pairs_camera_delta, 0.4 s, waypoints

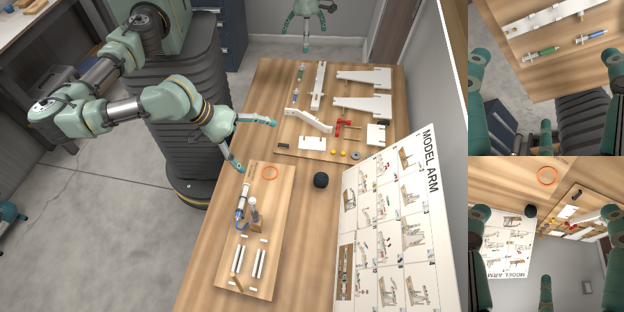R 36 -44 741, 68 33 65, 23 -94 25, 142, tips 0 -82 147, 71 41 147, -71 41 147. L 256 -439 1015, 13 57 81, -9 82 -57, 142, tips 0 82 147, 71 -41 147, -71 -41 147. Base. Camera 799, -13 -58 -81

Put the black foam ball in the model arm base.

R: position x=-1 y=-2 z=+0 | L: position x=+0 y=-1 z=+0 rotation rx=-0.1 ry=+0.1 rz=+0.0 | base forward=+8 left=-13 turn_left=-3.8
